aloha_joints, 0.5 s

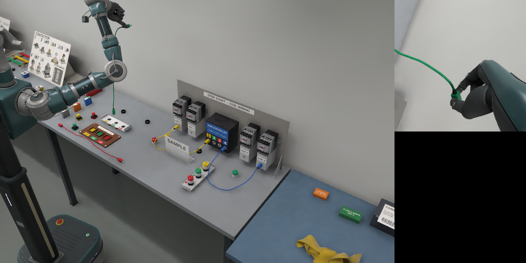R joints 103 37 -36 86 55 -116 -39, 562 -274 616, 40 -58 -71, 69 70 -18, 4, tips 17 33 124, 16 57 125, 7 45 62, -10 43 55, -22 42 50. Torso joints 724. Base. Camera -797 -1333 1255, 71 36 -61, 44 -90 -2
[1.797, 0.647, -0.635, 1.494, 0.961, -2.025, -0.673, 0.04, 0.017, 0.033, 0.124, 0.016, 0.057, 0.125, 0.007, 0.045, 0.062, -0.010, 0.043, 0.055, -0.022, 0.042, 0.050, 0.724, 0.000, 0.000, 0.000]

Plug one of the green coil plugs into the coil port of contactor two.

[1.795, 0.653, -0.631, 1.496, 0.964, -2.024, -0.676, 0.00, 0.018, 0.047, 0.120, 0.018, 0.044, 0.120, 0.007, 0.045, 0.063, -0.010, 0.043, 0.055, -0.022, 0.042, 0.051, 0.724, -0.011, -0.030, 0.000]
